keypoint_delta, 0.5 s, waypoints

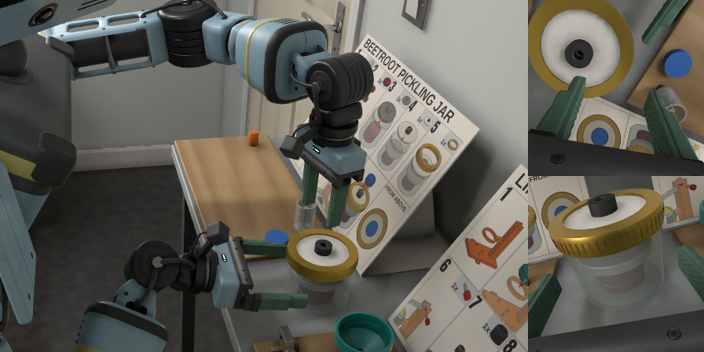R 87 641 779, 96 17 23, 23 1 -97, 110. L 131 554 836, 0 100 0, -51 0 86, 56. Base. Camera 690, 4 52 86, 100 -8 0

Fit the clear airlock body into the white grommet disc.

R457492489500501499499501499 L492510564519499510480499493 B500500500
